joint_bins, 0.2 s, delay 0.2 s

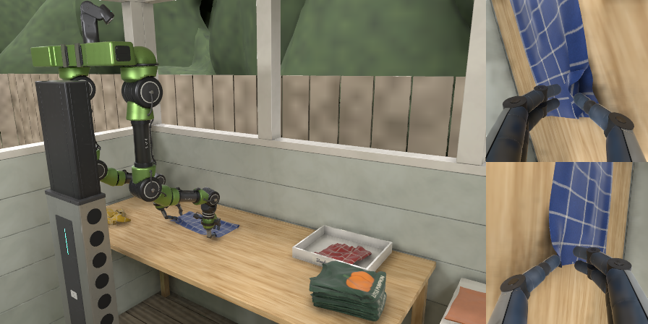R joints 9 -9 84 7 -77 -28, 461 -214 837, 60 28 -74, 74 16 66, 19, tips 0 -19 146, 12 17 147, -12 18 147. L joints -12 -2 77 1 -74 -20, 503 97 837, 57 -35 -74, -64 38 -67, 19, tips 0 18 145, 12 -17 147, -12 -18 147. Torso joints 806. Base. Camera -909 -1473 1659, 76 60 -25, 61 -79 -2

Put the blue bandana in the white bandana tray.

132 124 134 133 122 138 79 128 128 128 128 128 128 128 128 128 131 125 136 134 118 140 15 128 127 127 128 128 128 128 128 128 128 128 128 128
